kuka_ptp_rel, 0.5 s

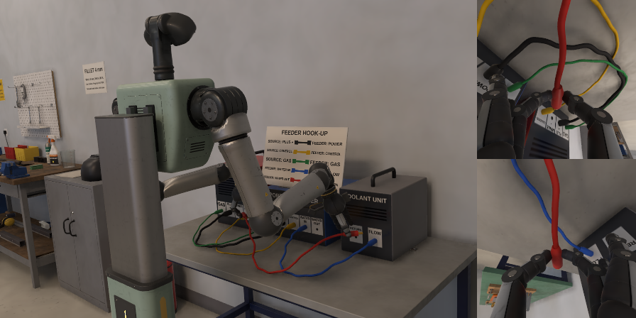R joints 3 15 2 105 -29 -94 -10, 524 -354 145, 24 -29 -92, 79 61 1, 12, tips 0 -16 144, 23 83 143, 0 14 146, -23 78 145. L joints 13 13 -32 102 -14 -100 8, 519 140 138, 27 23 -94, -78 62 -7, 12, tips 0 17 144, 23 -87 142, 0 -12 146, -23 -77 146. Torso joints 908. Base. Camera -848 -1181 680, 71 69 -16, 69 -72 -7

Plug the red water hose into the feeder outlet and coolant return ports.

R: PTP_REL {A1 5.65, A2 -5.12, A3 12.20, A4 -7.42, A5 -12.08, A6 7.32, A7 -19.73}
R: GRIP(0.4)
R: SET_index({index_x 0.0, index_y -2.4, index_z 1.6})
L: PTP_REL {A1 9.03, A2 -9.61, A3 -6.81, A4 -13.81, A5 -4.34, A6 9.31, A7 -6.13}
L: GRIP(0.0)
L: SET_thumb({thumb_x 0.0, thumb_y -1.6, thumb_z -1.6})
L: SET_middle({middle_x 0.0, middle_y 2.6, middle_z -3.5})
